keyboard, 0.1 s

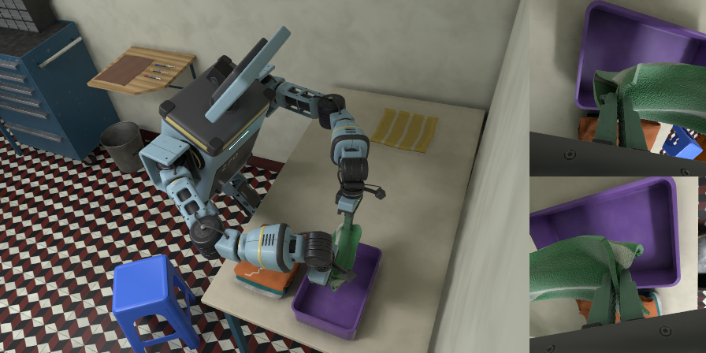R 34 1124 695, 11 97 22, -43 25 -87, 7. L 115 1125 873, -11 97 -21, -42 -24 -87, 5. Base. Camera 2118, -10 70 70, 99 13 0

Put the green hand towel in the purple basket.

R> x2 L> x5 B 2 -4 -0.1
